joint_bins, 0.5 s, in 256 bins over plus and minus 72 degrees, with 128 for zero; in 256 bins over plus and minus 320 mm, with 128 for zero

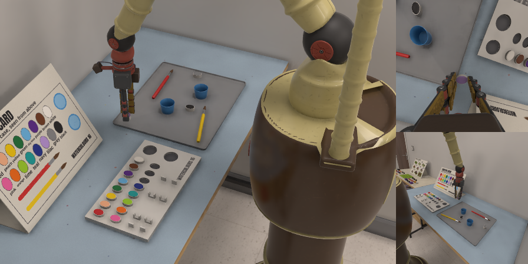R joints 14 41 37 73 0 27 154, 628 -151 85, 1 0 -100, -19 98 0, 30. Torso joints 385. Base. Camera 64 1256 1284, 17 -74 -65, -97 -23 1

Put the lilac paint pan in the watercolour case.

114 115 136 145 128 117 88 50 128 128 128 128
